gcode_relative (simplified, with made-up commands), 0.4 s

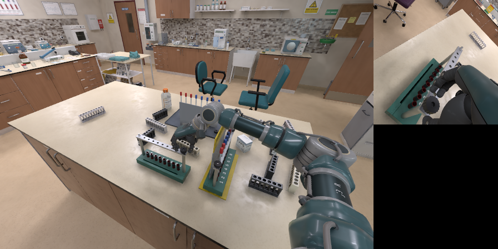R 549 -258 189, 0 1 -100, 71 70 1, 41, tips 15 19 124, 24 75 126, 6 74 125, -10 40 66, -21 39 59. Base. Head -29 35. Camera 130 -48 656, 71 -39 -58, -48 -88 0

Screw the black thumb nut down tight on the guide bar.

G91 G1 X-0.6 Y-0.4 Z0.1 A-0.3 B0.3 C-1.1 S17.6
M100 (thumb) 0.0 7.8 -0.3
M100 (index) -0.2 -7.3 0.0
M100 (middle) 0.0 -6.9 0.1
